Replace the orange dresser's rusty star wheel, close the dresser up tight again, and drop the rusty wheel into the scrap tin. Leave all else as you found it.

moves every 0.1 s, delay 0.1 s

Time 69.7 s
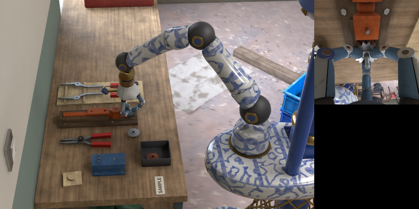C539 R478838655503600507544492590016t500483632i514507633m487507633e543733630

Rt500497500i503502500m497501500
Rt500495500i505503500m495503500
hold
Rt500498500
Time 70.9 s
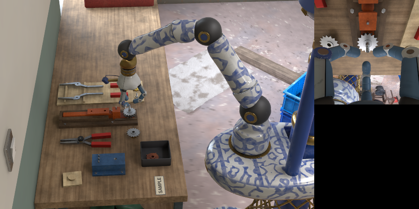C539 R479825654500600500544500590028t500478632i519511633m481510633e549729630

R504499481
R505504471
R507507463
R508508460
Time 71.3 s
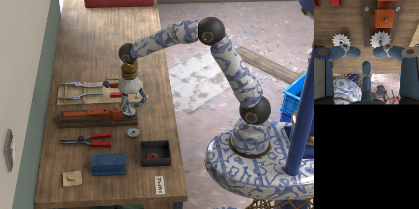C539 R481826642500600500544500590028t500478632i519511633m481510633e551726625

R508507462e505495490
R506505471
R504503481
R502501490
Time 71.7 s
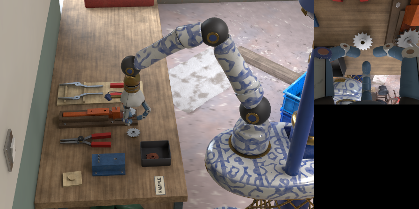C539 R483828629500600500544500590028t500478632i519511633m481510633e553725621

hold
R500500500
hold
R500501500
R500506500
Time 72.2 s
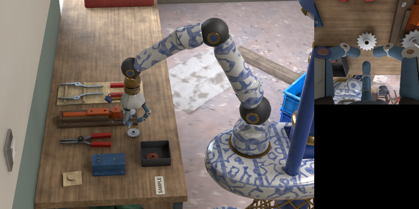C539 R483828628500600500544500590028t500478632i519511633m481510633e553725621

R500513500
R499521500
R500526501
R500524501
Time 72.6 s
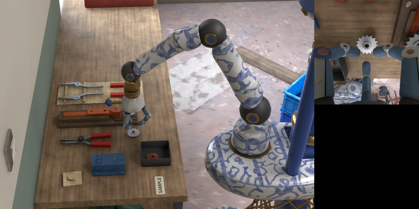C539 R483836628500600500544500590028t500478632i519511633m481510633e549727622

R500518500
R500511499
R500506499
R500502500m500501500
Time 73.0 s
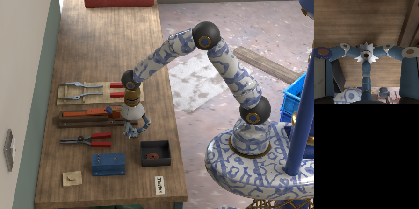C539 R483842628500600500544500590027t500478632i519511632m481510633e546729622

R500502500
Rt500505500i496498500m504498500
hold
Ri496498501
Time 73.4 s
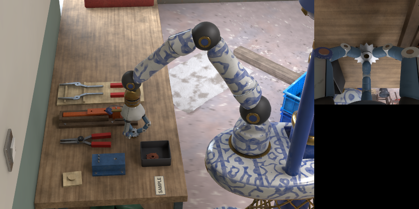C539 R483843628500600500544500590021t500482632i516509632m484509632e546729622

Rt500503501i497498501m504498501
Rt500503501i497498501
Rt500499500i500501500m501500500
Rt500501498i497499497m503498497
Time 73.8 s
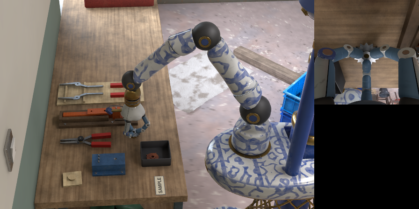C539 R483842628500600500544500590017t500484633i514508632m486508633e546729622

Ri496498497m504497497
Rt500503499
Ri496498499
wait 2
R500494500
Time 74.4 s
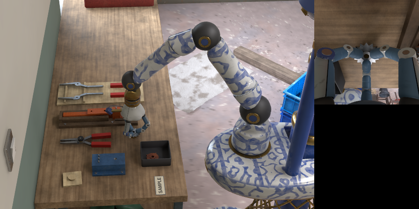C539 R483843628500600500544500590016t500484632i514508632m486508632e546729622

R500486500
R500476500
R500470501t500503498i495497497m505497497
R499469506t500504497i494496496m506497496
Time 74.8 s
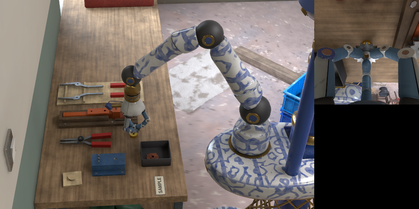C539 R483834628500600500544500590016t500484632i513508632m486508632e550726621

R497472511t500505497m507496496
R496479519i493495495m508496495
R495487526m508495495
R494495532t500506496i492495494
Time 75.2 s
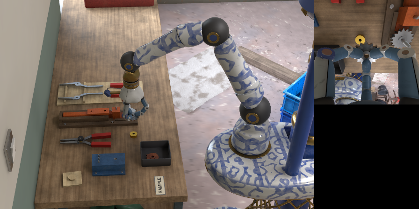C539 R481824636500600500544500590016t500484632i514507632m486508632e553725623

R493500535
R493503534e493508517
R494503532
R496502525
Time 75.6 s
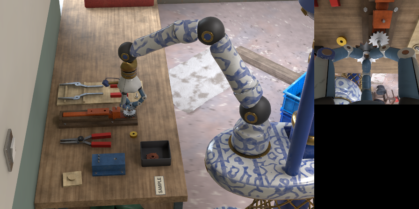C539 R479825651500600500544500590016t500484632i514507632m486508632e550728630

R497501516
R499500507
hold
R500499500
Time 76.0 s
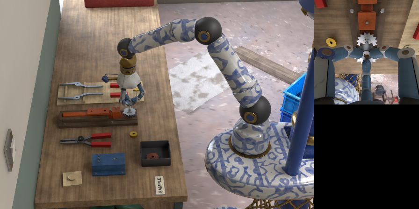C539 R478825655500600500544500590016t500484632i514507632m486508632e549730631

hold
R500500500
R500502500499500499500
R500503501498500498500
R499504501
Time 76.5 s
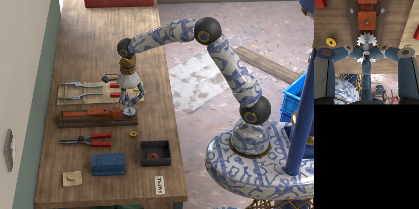C539 R478826656502600498544501590016t500484632i514507632m486508632e548730632

R500505500
R500505499
R500504500
R500504500
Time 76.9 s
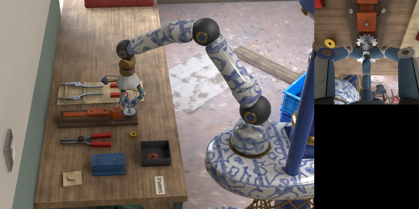C539 R478828656502600498544501590016t500484632i514507632m486508632e547731633

R501505500
R500505500
R500504500
R500504500
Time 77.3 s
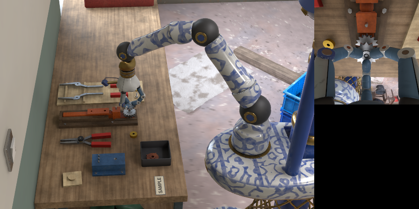C539 R478830656502600498544501590016t500484632i514507632m486508632e546732633

R500505500
R500505500
R500504500
R500504500
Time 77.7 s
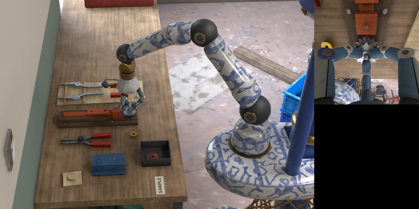C539 R478832656502600498544501590016t500484632i514507632m486508632e545733633

R500505500
R501505500
R500504500t500505497i494495496m506496496
R500503500t500502499i498498499m502499499
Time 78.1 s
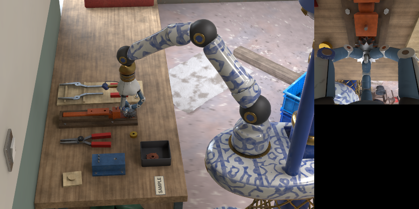C539 R478835656502600498544501590016t500484632i514507632m486508632e545733634

R500502500t500499500i501500500m499500500
Rt500498500i501501500m499501500
R500500500t500497500i502502500m498501500
Rt500495500i505503500m495503500
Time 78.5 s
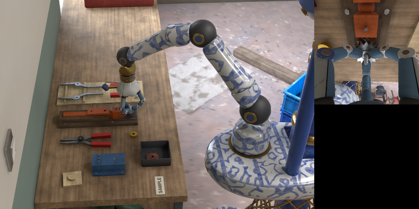C539 R478835656502600498544501590018t500482632i514508632m485508632e544733634

hold
hold
R500492500501500501500
R500483499502500502500i501501500
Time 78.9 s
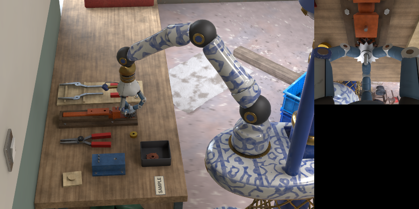C539 R478834656501600499544501590027t500478632i519510632m481510632e545733633

R501476499
R500474500500499501500t500498500i502502500m498502500
R494479501500497500500t500492500i507504500m493504500
R489486500500495499500t500488503i511507504m489507504
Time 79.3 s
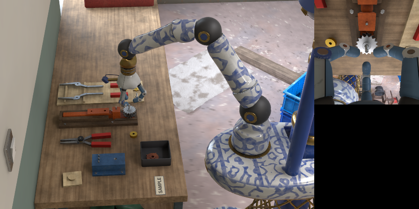C539 R477824656500600500542500591033t500475632i521512632m479512632e548730631

R481495499500491500500t500489505i510506505m490506505
R474502499500487500500
R464506499500483500500t500497502
R456509498500480500500
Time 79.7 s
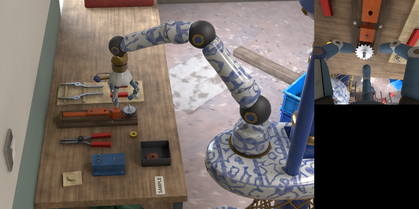C539 R466824655501600500524500597055t500464637i531518637m469518637e540737633

R455509498500479501500
R460508499500480501500
R471506499500485501500
R481504499500491501500
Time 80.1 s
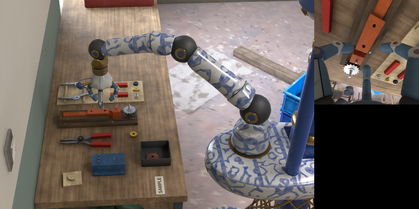C539 R449827655501600500496500600055t500464637i531518637m469518637e527753635

R490501499500496501500
hold
R500500501
hold
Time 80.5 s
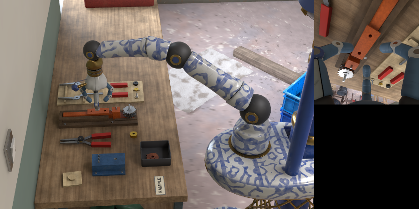C539 R447828655500600500492500600055t500464637i531518637m469518637e525757635

hold
hold
R500505500
R500511501
R500517501e500504505
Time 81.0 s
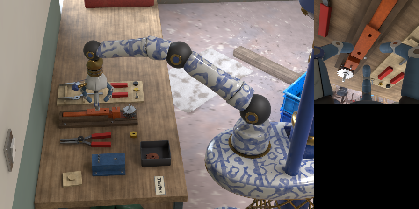C539 R447829655500600500493500600055t500464637i531518637m469518637e525757635

R500520501
R500517500
R500512500t500502498i498499497m502499497
R500507500t500503498i499499500m501499500
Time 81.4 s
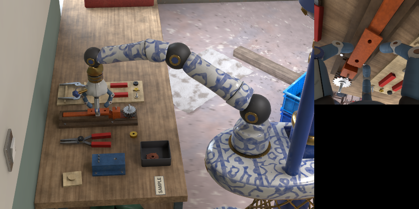C539 R446837656500600500493500600055t500464637i531518637m469518637e524759637

R500503500t500505498i495497499m505497499
R500502500t500503497i497498497m503498497
Rt500501499
Rt500497502i499499497m497502500
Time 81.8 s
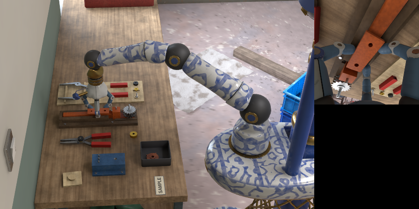C539 R447839656500600500493500600047t500468634i527516635m473516635e524759637

Ri498498499
Rt500501500i497498499m501499499
Rt500506497i493496497m507495496
R500499500t500510495i489494494m512493493
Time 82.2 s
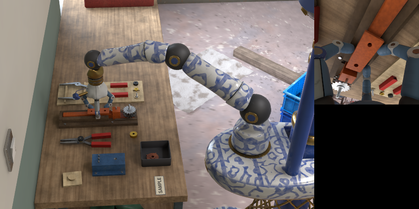C539 R446838656500600500493500600047t500466636i525514633m472516634e524759637

R500492500i490494494m511494494
R501484500t500509495i491493495
R503478500t500510494i495493498m504495498
R506475500t500511494m502495499
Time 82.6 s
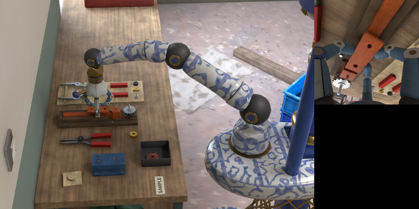C539 R447834656500600500493500600035t500468634i517513629m481513630e525757637

R512478501i497493499
R521485502t500509495i497492497
R529492503
R533497503i497491497m501494499
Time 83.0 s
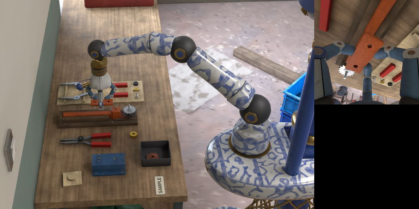C539 R454826656500600500493500600035t500468633i518513631m481513630e533746636

R535500503
R534501503
R527500502
R517499501i498491497m501495499
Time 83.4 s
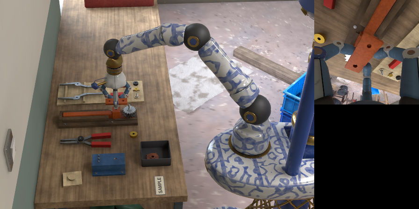C539 R468827657500600500492500600035t500468633i517512630m480513631e543736636

R508500500
hold
Rt500511495i498491497m500495499
hold
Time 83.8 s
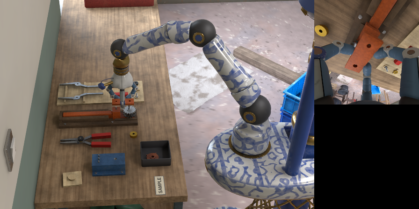C539 R471827657500600500492500600035t500467633i518512630m481512631e544734636

hold
R499503501500500499500
R498507501500501498500m499494499
R499509501500501498500
R500509500e497505505
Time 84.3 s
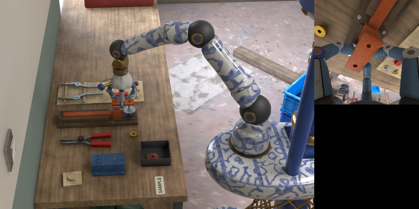C539 R471829657502600500493500600036t500467633i518512630m480512631e542736636

R500509500
R500509500
R500509500
R500508500t500508496i499494497m500497499
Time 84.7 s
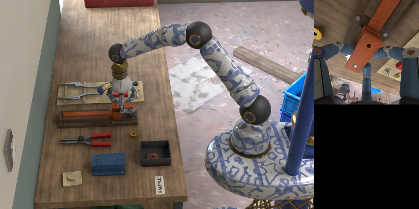C539 R471833657503600500493500600036t500467633i518512630m480512631e541738638

Rt500503499i500498499m500498500
R500501500t500500501i501500500m499500500
Rt500499501i501501500m499500500
Rt500498503i502501501m498501500
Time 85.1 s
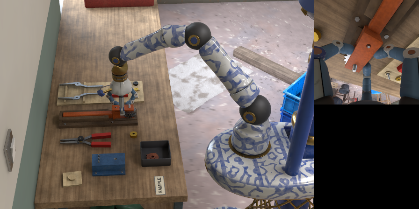C539 R471835658502600500493500600038t500466635i518512630m480513631e541738638

Ri503501501m497501500
Rt500497505i505502501m496502500
Rm496502499
Rt500501500m498501500
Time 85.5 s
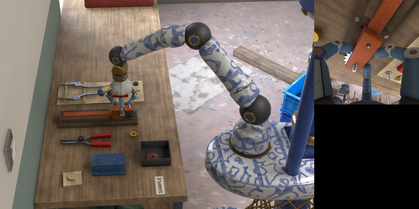C539 R471835657502600500493500600044t500463639i521514631m477514631e541738638

Rt500502498i506503504m496502504
Rt500503496i506502504m496502504
hold
Ri503501501m498501501
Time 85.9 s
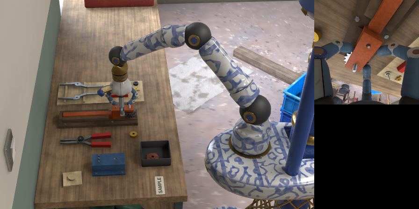C539 R471835657502600500493500600050t500465637i527517634m472517634e541738638

hold
R500499500t500501499m498500501
R500495500500500501500
R501490500500501503500t500502498i498498498m502498498
R504490500500506502500t500501499i496497498m504498498
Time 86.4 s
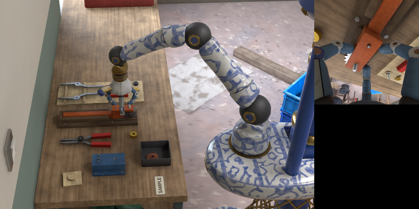C539 R471834657501600500494500600052t500466635i529517635m470517635e542737637

R507494499500513500500m504498498
R510497497500521500500i497498499m504498499
R513499496500526500500m502499499
R512500497500525500500t500504499i495498498m504497498
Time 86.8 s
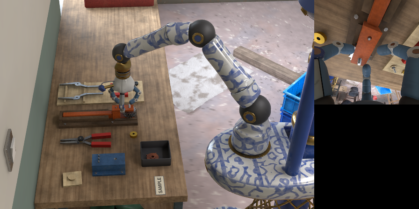C539 R474831657500600500518500598045t500467634i525514633m475515633e545733634

R510503498500521499500t500503499i499500500m501499500
R506505498500513499500t500505498
R503507499500506500500t500500499i499499500m501500500
R502505499t500504497i495497497m506497497
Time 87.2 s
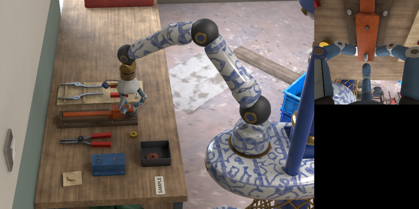C539 R478833655500600500543500590040t500471633i523514633m476513632e546732632

R503502499t500502500i501500500m500501500
R502500501m498501501
R502500502
R502500501
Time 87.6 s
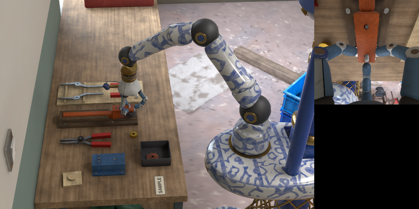C539 R479834655500600500543500590039t500472632i524514632m477513632e546732632

R502500498
R501499500
R499499502i499500500
R498500501
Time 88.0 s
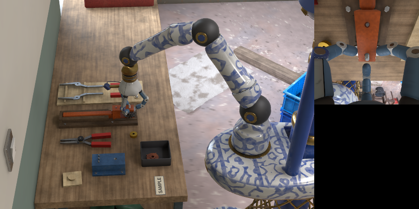C539 R479834656500600500543500590040t500473633i525514633m476514633e547731632

R498500498
R498499498
R499497500
R500493501i500499500
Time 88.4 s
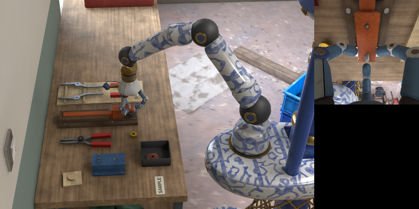C539 R479834655500600500543500590039t500473633i524514632m476514633e546732632

R501489501
R502492500
R501497500
hold
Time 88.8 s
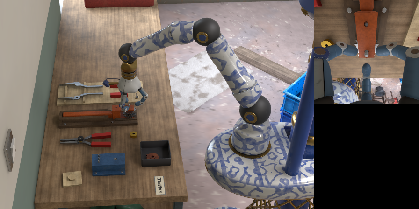C539 R479830655500600500543500590039t500473633i524514632m476514633e548730632

hold
R500492500
R500484500500499500500t500497500i502501500m498501500
R501483497500492500500
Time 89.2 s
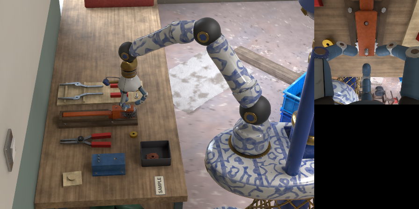C539 R479827655500600500543500590040t500472633i524514632m476514633e549730631

R501486493500482500500t500498500m498501500
R502493488500470500500i501501500
R502500484500460500500e506498504
R503503482500454500500
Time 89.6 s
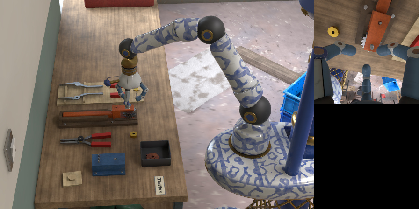C539 R480824650500600500501500600044t500470633i526515633m474515633e551728631

R503504482500452500500
R504504480499451500500
R503504480499450500500
R503504481499450500500
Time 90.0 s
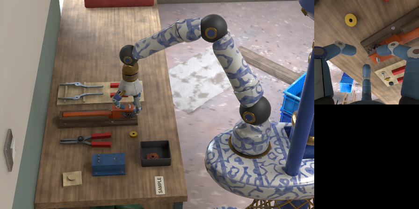C539 R481826642500600500433500574044t500470633i526515633m474515633e553727632

R503505481500451500500e502501506
R504505481500451500500
R504504481499451500500
R503504482499455500500
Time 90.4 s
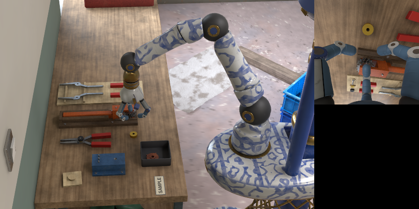C539 R482828634500600500400500508044t500470633i526515633m474515633e554727634

R502504485500460500500
R502502489500470500500
R501501492500481500500
R501501496500491500500
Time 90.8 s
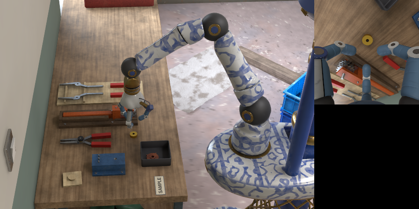C539 R483829628500600501407500462044t500470633i526515633m474515633e554728635

hold
hold
hold
R500506501
R500513501
